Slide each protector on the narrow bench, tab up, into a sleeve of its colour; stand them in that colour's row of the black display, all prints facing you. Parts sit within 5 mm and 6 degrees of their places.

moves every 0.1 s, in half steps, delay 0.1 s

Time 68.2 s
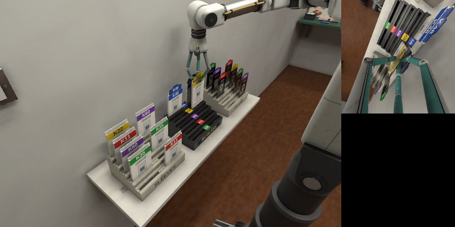C537 R532614465506600505423502563002t500489699i503504699m495504698e618523463

R498510493
R501510496
R503510500499500502500
R503510502
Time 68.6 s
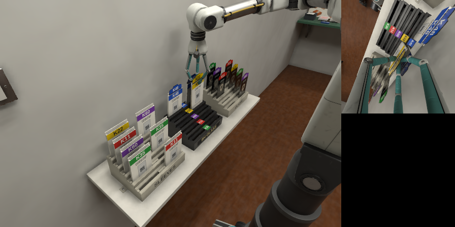C537 R532616465506600505423502563002t500489699i503504699m495504698e617524463

R505510504498500503500
R505510504498500503500
R506510505495500504500
R506508505
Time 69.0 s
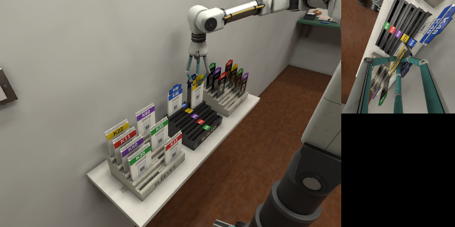C537 R533618466505600503422502563002t500489699i503504699m495504698e619525463

R508508503496500502500
R506510502498500503500
R504510501498500503500
R503510500
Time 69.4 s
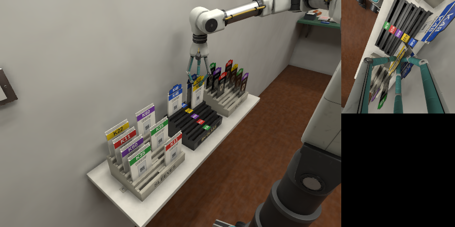C537 R534620467503600501422502563002t500489699i503504699m495504698e621526463

R504510498500500503500
R504510498500500503500e508502499
R505512496e508502499
R502510497t500510497i490491495m510493496e506502499
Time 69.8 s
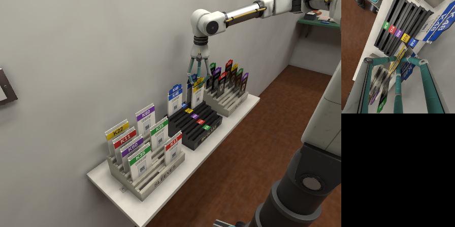C537 R534622467502600501422501563002t500489699i503504699m495504698e622526463

R502510497t500503499i497497499m503498499e506504499
Rt500499500i501500500m499500500e503504500
Rt500499500i501500500m499501500
R501500496t500499500i502501500m499501500
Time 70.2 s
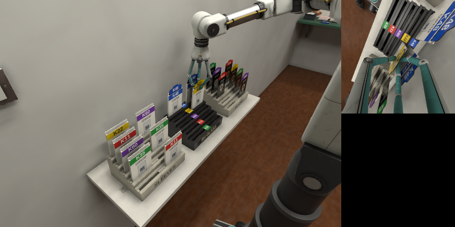C537 R534624467502600501422501563006t500487699i505505699m493505698e622527463

Rt500498500m498501500
Rt500495500i506503500m495502500
R500498497t500495500i509504500m494502500
Rt500498500i507503500m495502501
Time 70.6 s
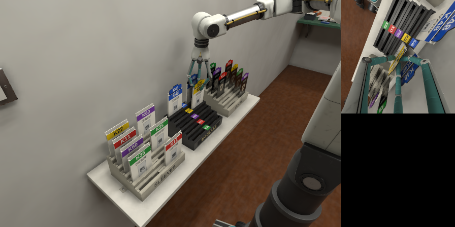C537 R534624467502600501422501563019t500482699i512509699m488507699e622527463

Rt500501500i504501500
hold
R500494497
R500478497m499500500
R500454497
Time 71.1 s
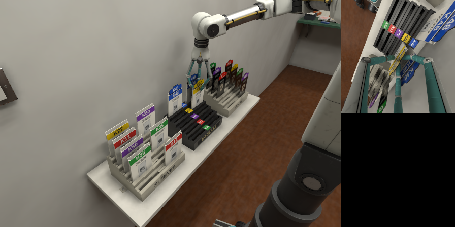C537 R534624467502600501422501563021t500483699i514509699m486508699e622527463

R503418500
R509392504e523458500
R532390527
R559408555498500499500
